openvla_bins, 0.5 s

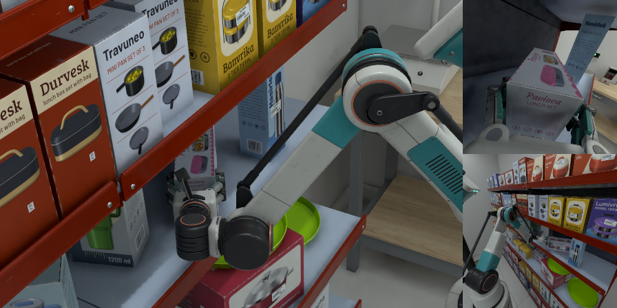R -78 62 1593, -3 -37 93, 100 -7 0, 87. Camera 1021, -6 -83 -56

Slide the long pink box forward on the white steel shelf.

134 136 117 132 178 164 168
